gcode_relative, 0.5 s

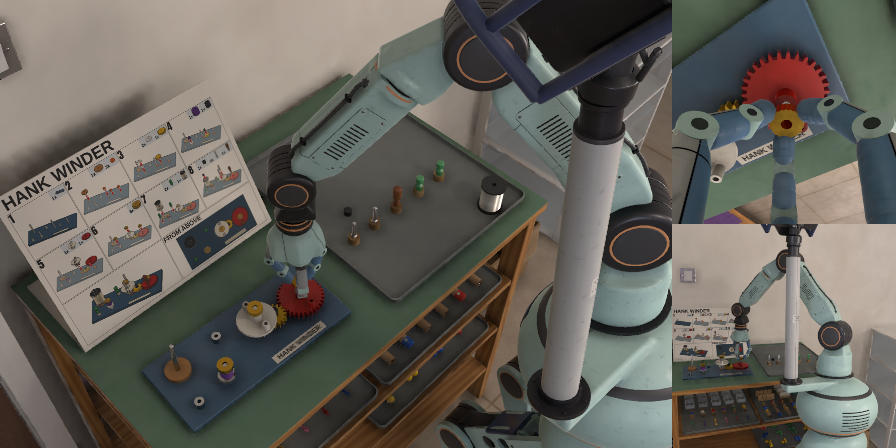R 333 339 77, 0 0 -100, -86 -51 1, 20, tips 0 -16 147, 17 10 146, -16 10 146. Base. Camera -310 821 1162, 49 -43 -76, -66 -75 0

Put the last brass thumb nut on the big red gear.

G91 G1 X0.1 Y0.5 Z-9.0 A0.0 B0.0 C0.0 S5.5
